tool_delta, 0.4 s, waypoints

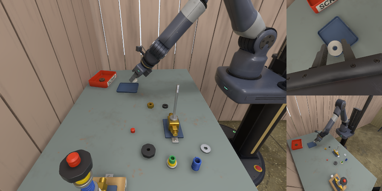R -61 360 699, -55 77 32, 50 0 87, 36. Base. Camera 444, -1 56 83, 100 3 0

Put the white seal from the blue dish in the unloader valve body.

R461429355517500480465 B500500500
